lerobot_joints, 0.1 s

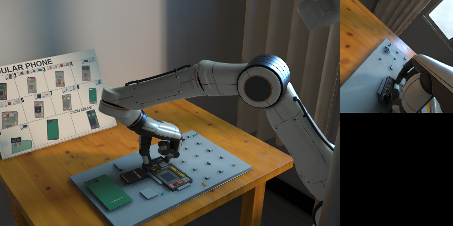R joints -42 30 84 -67 114 88, 531 262 770, -10 -6 -99, 18 -98 4, 9, tips 24 46 154, 25 88 157, 9 64 89, -14 60 80, -31 60 72. Torso joints 283. Camera -494 671 1511, 82 -35 -45, -39 -92 0
{"j1.pos": -41.8, "j2.pos": 30.5, "j3.pos": 83.6, "j4.pos": -67.2, "j5.pos": 113.7, "j6.pos": 87.9, "grip.pos": 6, "thumb_x.pos": 24.3, "thumb_y.pos": 45.9, "thumb_z.pos": 153.6, "index_x.pos": 24.9, "index_y.pos": 87.9, "index_z.pos": 157.3, "middle_x.pos": 8.9, "middle_y.pos": 63.6, "middle_z.pos": 89.5, "ring_x.pos": -13.9, "ring_y.pos": 60.3, "ring_z.pos": 79.9, "little_x.pos": -31.1, "little_y.pos": 59.6, "little_z.pos": 71.9, "t1.pos": 283.4}

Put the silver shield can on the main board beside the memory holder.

{"j1.pos": -41.9, "j2.pos": 30.6, "j3.pos": 83.6, "j4.pos": -67.3, "j5.pos": 113.7, "j6.pos": 88.0, "grip.pos": 9, "thumb_x.pos": 24.3, "thumb_y.pos": 42.0, "thumb_z.pos": 154.7, "index_x.pos": 25.0, "index_y.pos": 89.2, "index_z.pos": 157.2, "middle_x.pos": 8.9, "middle_y.pos": 63.2, "middle_z.pos": 89.7, "ring_x.pos": -14.1, "ring_y.pos": 60.3, "ring_z.pos": 80.0, "little_x.pos": -30.7, "little_y.pos": 59.7, "little_z.pos": 71.8, "t1.pos": 283.4}
